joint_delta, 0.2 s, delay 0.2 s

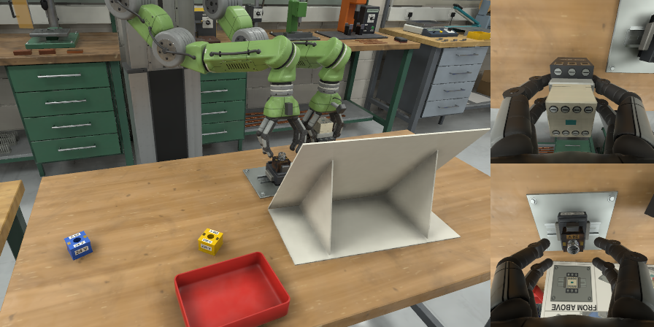R joints -45 32 3 63 134 111 106, 509 166 101, 22 -3 -97, 14 99 0, 67, tips 18 -41 146, 18 42 146, -18 42 146, -18 -42 146. L joints 22 -14 51 62 43 -124 104, 454 346 82, 0 0 -100, -14 -99 0, 49, tips 18 31 146, 18 -34 146, -18 -34 146, -18 31 146. Torso joints 808. Base. Camera 1198 -315 536, -76 41 -50, 45 89 4

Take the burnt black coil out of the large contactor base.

R500515469461536425541484t500509500i500491500m500491500r500509500 L500501501500501499501485t500467486i500548477m500548477r500454477
